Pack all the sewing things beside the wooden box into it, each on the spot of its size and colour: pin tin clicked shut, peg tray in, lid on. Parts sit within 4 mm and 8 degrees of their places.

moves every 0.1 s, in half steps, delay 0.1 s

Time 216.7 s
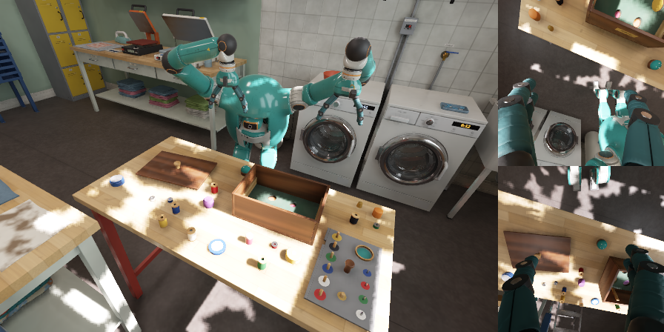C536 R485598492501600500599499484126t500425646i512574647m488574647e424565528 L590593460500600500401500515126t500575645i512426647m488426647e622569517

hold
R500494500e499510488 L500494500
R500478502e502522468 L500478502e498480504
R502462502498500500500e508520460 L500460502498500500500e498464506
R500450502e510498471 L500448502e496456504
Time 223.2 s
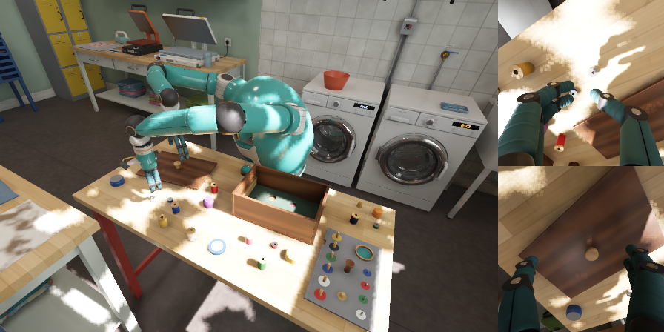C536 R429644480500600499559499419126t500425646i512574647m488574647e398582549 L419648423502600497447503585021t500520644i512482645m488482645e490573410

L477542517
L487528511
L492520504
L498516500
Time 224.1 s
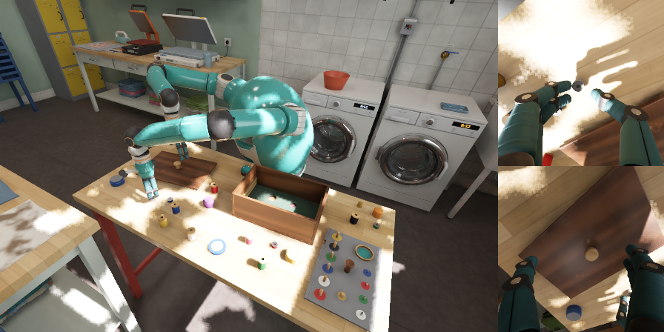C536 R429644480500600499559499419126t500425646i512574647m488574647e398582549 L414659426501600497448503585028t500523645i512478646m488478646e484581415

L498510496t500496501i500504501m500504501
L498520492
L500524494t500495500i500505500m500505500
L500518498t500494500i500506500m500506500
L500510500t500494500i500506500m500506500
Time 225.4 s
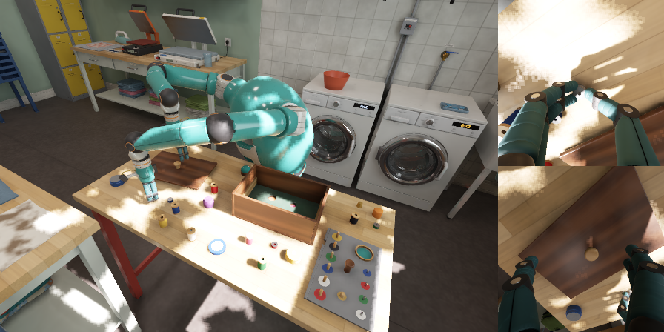C536 R429645480500600499559499419126t500425646i512574647m488574647e398582549 L414662425502600497448503585010t500514645i512487647m488487647e484583414

L564450460500502498500
L579460450500504498500
L585476445e581464447
L589484443500504500500e585472449
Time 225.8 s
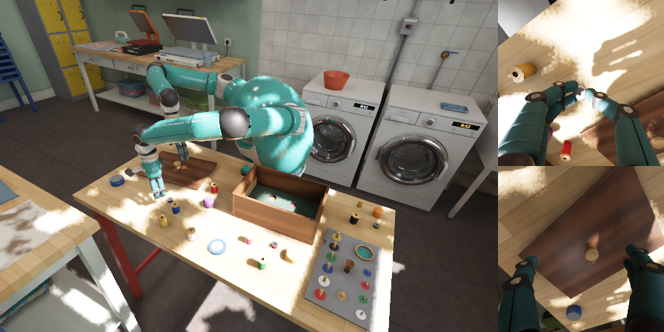C536 R429644480500600499559499419126t500425646i512574647m488574647e398582549 L426652417502600497450503586009t500514645i512488647m488487647e496574405

L591490443500506500500e590480453
L591496443
L589498443502504498500
L589500443500504498500
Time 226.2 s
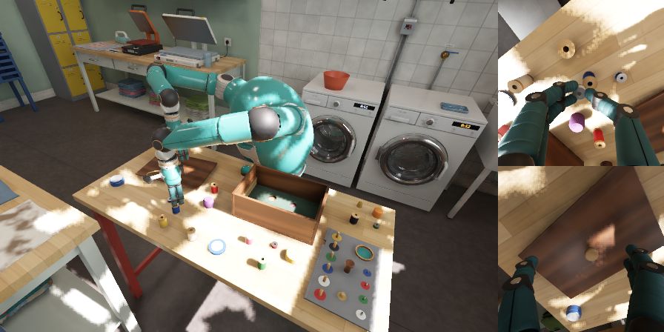C536 R429645480500600499559499419126t500425646i512574647m488574647e398582549 L443649406501600497452503588009t500514645i512488647m488487647e516570394

L589500443500504500500
L591498443500504500500e593498483
L591500443500504498500
L589500445500504498500
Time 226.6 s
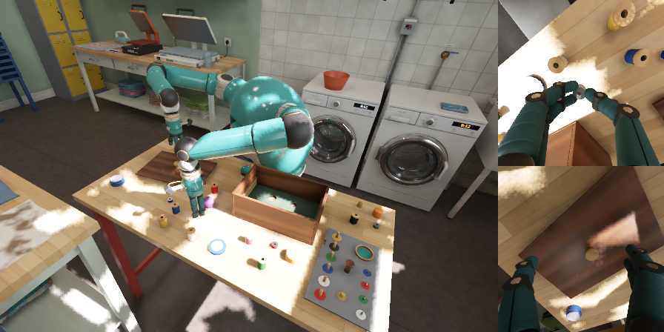C536 R429644480500600499559499419126t500425646i512574647m488574647e398582549 L466649392501600497455503589009t500514645i512488647m488487647e537570388

L591500443500504498500
L591498443500504500500
L589498443500504500500
L589500443500504498500
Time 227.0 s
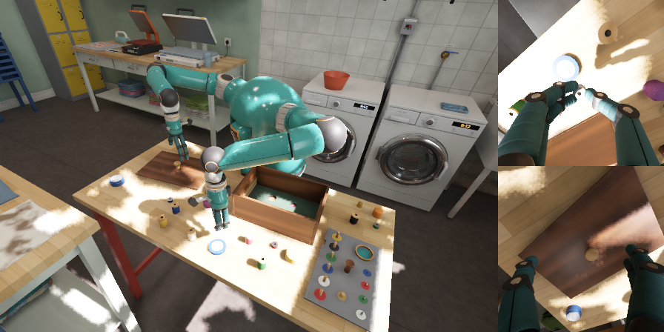C536 R429645480500600499559499419126t500425646i512574647m488574647e398582549 L486649380501600497458503591009t500514645i512488647m488487647e557573388

L589500443500504498500
L589500443500504500500
L589500443500504500500
L591500443500504500500
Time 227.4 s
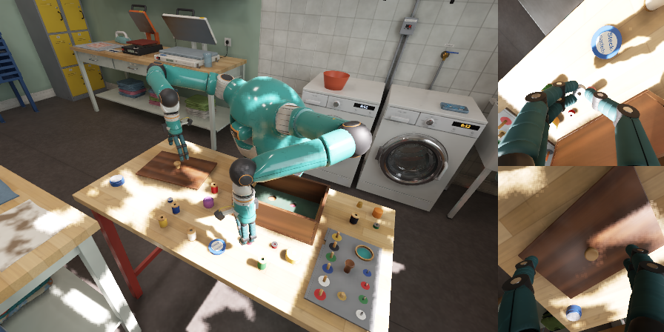C536 R429645480500600499559499419126t500425646i512574647m488574647e398582549 L506649368501600497461503592009t500514645i512488647m488487647e575577391

L589498443500504500500
L589498443498504498500
L589500445498504498500e541518520
L591500443500504500500
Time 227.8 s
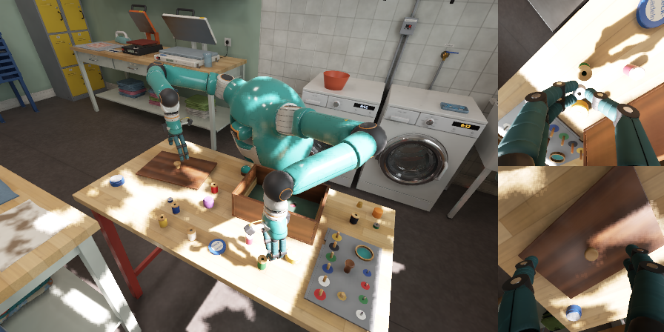C536 R429644480500600499559499419126t500425646i512574647m488574647e398582549 L525649355501600497464503593009t500514645i512488647m488487647e587580396

L589500443500504500500
L591500443500504498500
L589500443
L589502443498504500500
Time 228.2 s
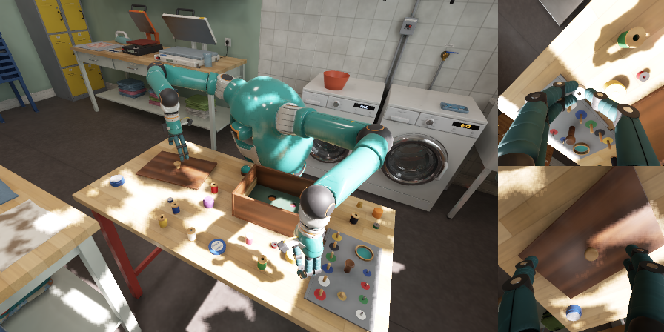C536 R429644480500600499559499419126t500425646i512574647m488574647e398582549 L545649343501600498467503594009t500514645i512488647m488487647e594583400

L589502443498506500500
L591506443e494504494
L585510445500504498500e483504487
L571512452
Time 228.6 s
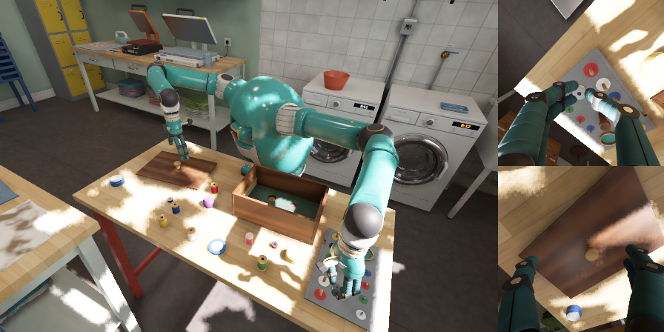C536 R429645480500600499559499419126t500425646i512574647m488574647e398582549 L566650330501600497469503595009t500514645i512488647m488487647e594583400

L558514463500504500500
L541520476
L523522485
L510520493498500498500
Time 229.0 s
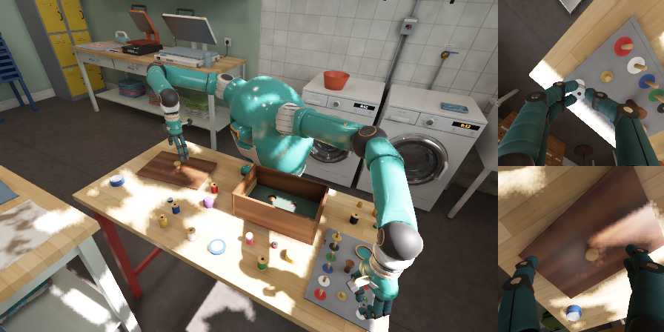C536 R429645480500600499559499419126t500425646i512574647m488574647e398582549 L579653322501600498472502596009t500514645i512488647m488487647e588582396

L502516498
L500508500
hold
hold
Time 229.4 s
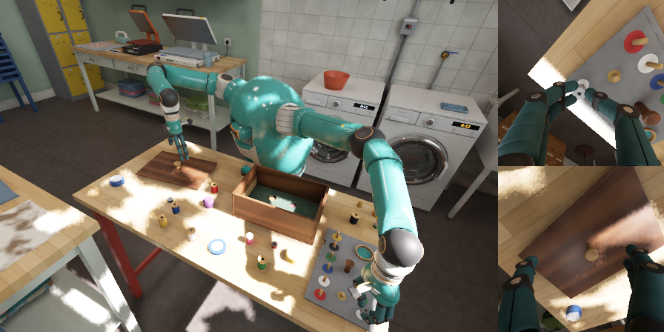C536 R429644480500600499559499419126t500425646i512574647m488574647e398582549 L580656321501600497472503596009t500514645i512488647m488487647e587582395

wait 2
L500502502
L500506506
L500506508
L500508506
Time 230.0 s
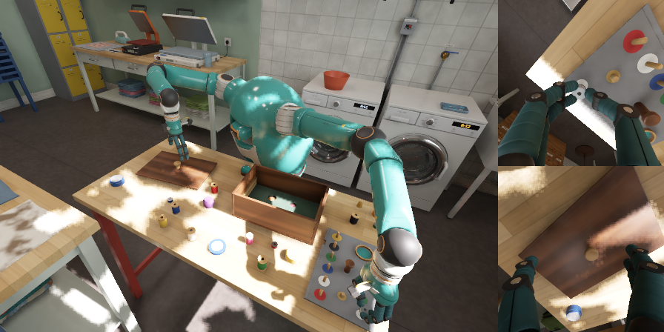C536 R429644480500600499559499419126t500425646i512574647m488574647e398582549 L580657322501600497472503596009t500514645i512488647m488487647e588582396

L500510502
L500512500
L500512500
L500510500
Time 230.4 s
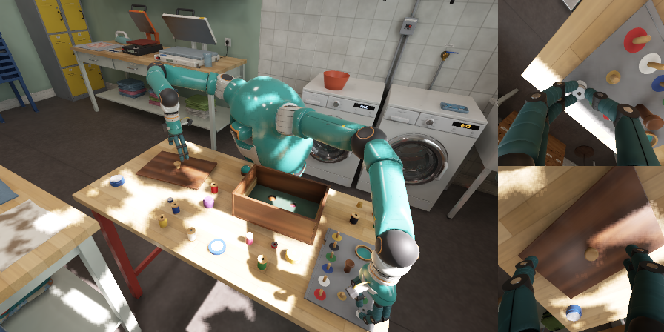C536 R429644480500600499559499419126t500425646i512574647m488574647e398582549 L580659322501600497472503596009t500514645i512488647m488487647e588583396

L500510500
L500512500
L500512500
L500508500
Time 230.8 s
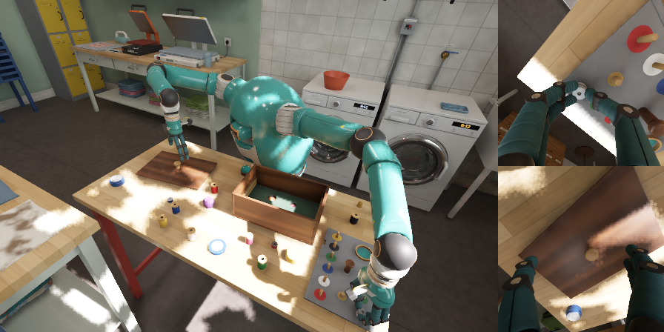C536 R429644480500600499559499419126t500425646i512574647m488574647e398582549 L580662322501600497472503596009t500514645i512488647m488487647e587583396

hold
hold
Lt500493497i500506497m500507497
L500502500t500498499i500502499m500502499
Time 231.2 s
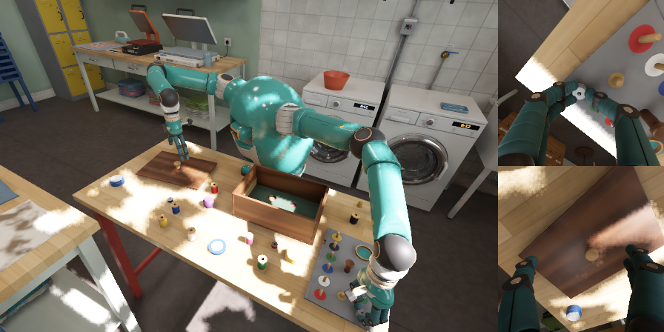C536 R429644480500600499559499419126t500425646i512574647m488574647e398582549 L580662322501600497472503596009t500514645i512488647m488487647e587583395

Lt500501500i500499500m500499500
L500498502t500502500i500498500m500498500
L500482500t500503500i500497500m500497500
L496464502t500504500i500495500m500496500
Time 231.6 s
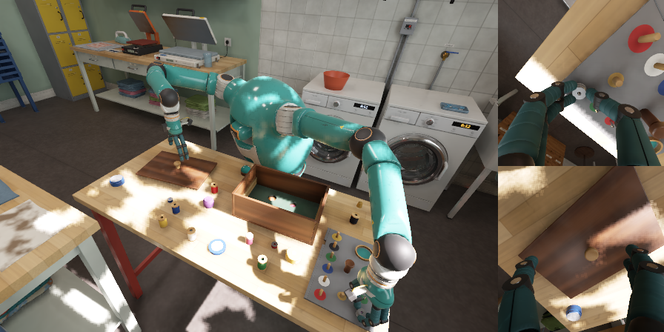C536 R429645480500600499559499419126t500425646i512574647m488574647e398582549 L580662323501600497472503596014t500516645i512486647m488485647e587583395

L481454513500502502500t500508500i500491500m500492500e521492515
L462456528500506502500t500506500
L438464543500508500500i500496500m500496500
L419474555500510500500
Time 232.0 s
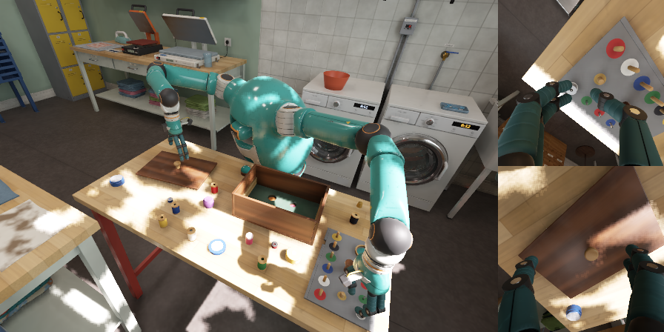C536 R429644480500600499559499419126t500425646i512574647m488574647e398582549 L574653327501600497475503597028t500523646i512478647m488478647e592581399

L413484561502512500500
L413492563502512500500
L411496563502512500500e504506502
L411498561502512500500
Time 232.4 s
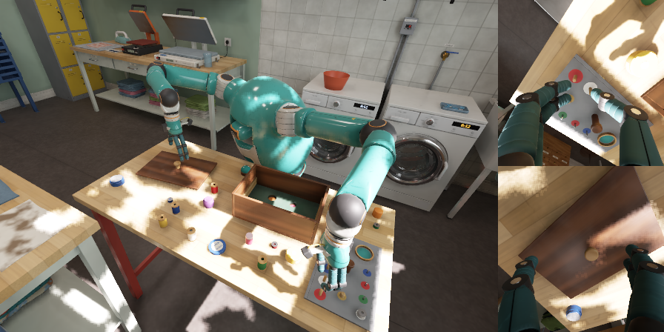C536 R429645480500600499559499419126t500425646i512574647m488574647e398582549 L557649338501600497482503598029t500524645i512478647m488477647e596580403

L411498561500512502500
L411500563500512502500
L411500563502512500500
L411500561502512500500
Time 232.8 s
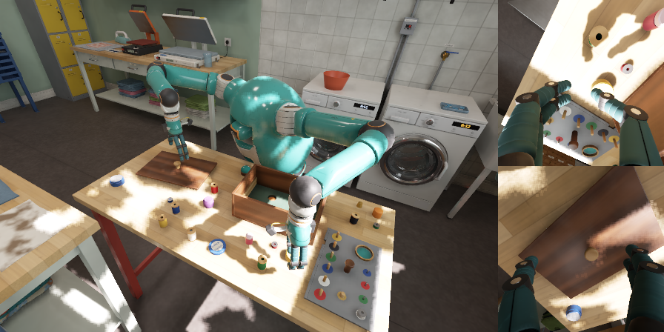C536 R429644480500600499559499419126t500425646i512574647m488574647e398582549 L535649354500600496492504600029t500524645i512478647m488477647e594581401

L411498561502514502500
L411498561500512502500
L411498561500512500500
L411500561502512500500
